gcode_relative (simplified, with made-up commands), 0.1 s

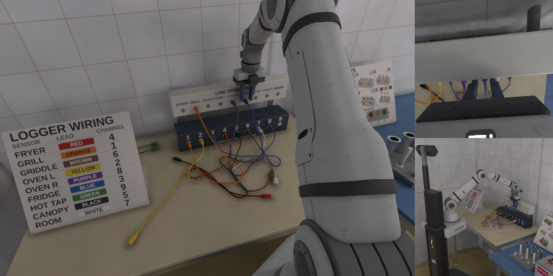R 603 -412 185, 11 -4 -99, -41 -91 -1, 27. Base. Camera 70 199 568, 65 -49 -58, -63 -78 -5

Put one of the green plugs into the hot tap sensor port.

G91 G1 X2.9 Y11.2 Z7.5 A0.0 B0.3 C-1.8 S26.5
